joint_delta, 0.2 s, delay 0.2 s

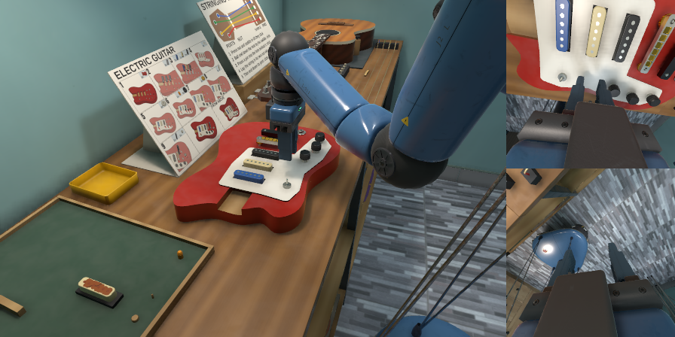R joints 32 -4 116 0 -112 -29, 355 -386 114, 1 0 -100, -5 -100 0, 60. L joints -18 9 100 0 -109 39, 467 91 106, 0 0 -100, 37 -93 0, 24. Torso joints 771. Base. Camera 8 630 529, 61 -57 -55, -70 -71 -4

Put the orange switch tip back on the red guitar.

L672472536498491328500 B500500500
